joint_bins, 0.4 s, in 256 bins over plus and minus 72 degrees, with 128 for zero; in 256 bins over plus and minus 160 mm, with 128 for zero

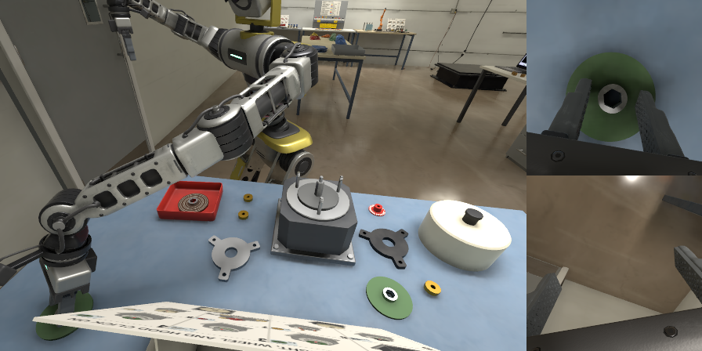R joints 131 80 -104 102 -76 115 -151, 350 -420 332, 0 0 -100, 7 100 0, 110. L joints 76 27 -98 37 82 -50 -150, 672 330 25, 40 9 -91, 24 -97 1, 44. Torso joints 397. Base. Camera 487 723 498, -46 -68 -57, -84 54 2

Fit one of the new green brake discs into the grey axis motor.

128 128 128 128 128 128 128 255 127 127 128 126 128 128 127 102 128 128 128 128
